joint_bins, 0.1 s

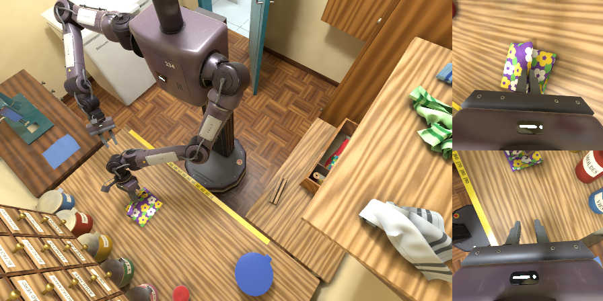R joints 88 86 -119 122 -30 -5 48, 418 -258 981, 37 41 -83, 89 -42 18, 29. L joints 38 -4 -67 60 18 -89 44, 564 -11 899, 40 39 -83, 12 -92 -37, 4. Torso joints 861. Base. Camera 481 486 1879, -33 -25 -91, -54 84 -4

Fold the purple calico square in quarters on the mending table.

128 128 128 128 128 128 128 67 129 123 127 119 127 129 129 1 128 128 128 128
